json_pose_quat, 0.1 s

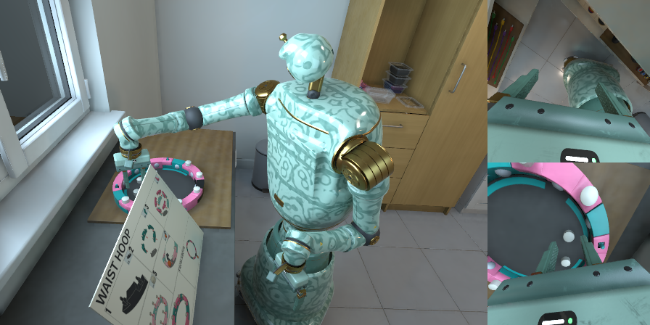R 601 -260 848, 0 1 -100, 100 -1 0, 44. L 254 237 690, 0 0 -100, 0 -100 0, 110. Base. Camera 697 665 1533, -42 -73 -54, -89 45 8
{"right": {"position": [0.601, -0.260, 0.848], "rotation": [0.001, -0.711, -0.703, -0.003], "gripper": 0.044}, "left": {"position": [0.254, 0.237, 0.690], "rotation": [0.000, 1.000, 0.000, -0.002], "gripper": 0.110}, "base": [0.000, 0.000, 0.000]}

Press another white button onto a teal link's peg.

{"right": {"position": [0.602, -0.261, 0.833], "rotation": [0.002, -0.711, -0.703, -0.002]}}
